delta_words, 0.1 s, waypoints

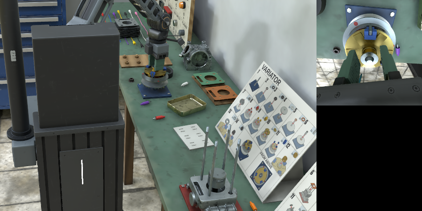R 37 823 1750, 0 100 0, 48 0 -88, 39. Base. Camera 946, 3 50 87, 100 -6 0

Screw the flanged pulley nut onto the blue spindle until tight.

R left 2 up 21 away 2 B500500500
